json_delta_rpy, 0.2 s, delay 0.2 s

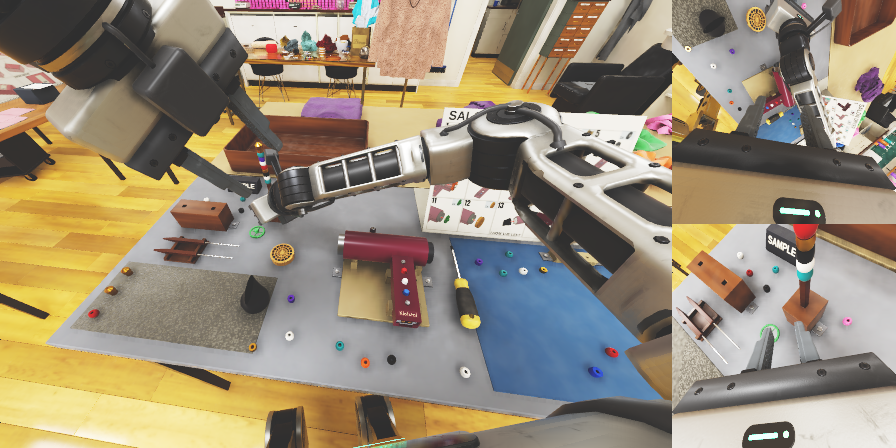R 537 97 80, 57 42 -71, 58 -81 -1, 30. L 336 47 329, 35 -37 -86, 61 -61 51, 50. Base. Head -8 47. Camera 119 -11 457, 68 -9 -73, -13 -99 0

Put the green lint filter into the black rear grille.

{"right": {"position": {"x": -0.2, "y": 9.3, "z": 0.8}, "rotation": {"roll": -0.6, "pitch": -0.3, "yaw": 0.0}}}
